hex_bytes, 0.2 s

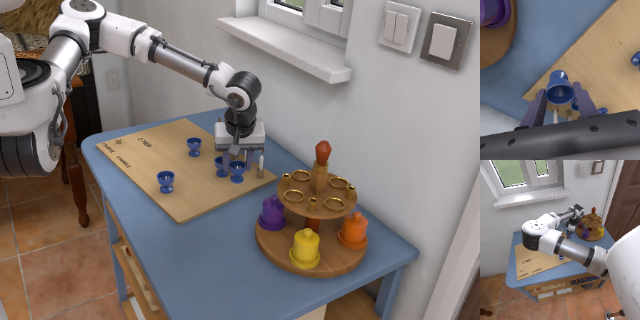R 12 548 890, -2 96 26, -100 1 -9, 43. Base. Camera 644, 2 51 86, 100 -3 0

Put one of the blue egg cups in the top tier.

9A7895690810815893B15800800800
